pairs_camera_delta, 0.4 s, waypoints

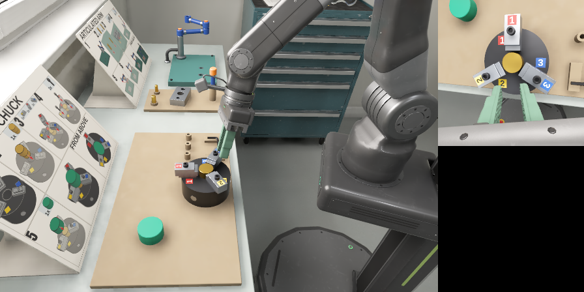R 10 9 721, -24 88 40, -17 -45 88, 25. Base. Camera 602, 4 -77 -64

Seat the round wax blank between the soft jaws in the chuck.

position x=+16 y=-32 z=+74 rotation rx=-17.9 ry=+35.7 rz=+32.1 | base forward=+0 left=+0 turn_left=+0.0
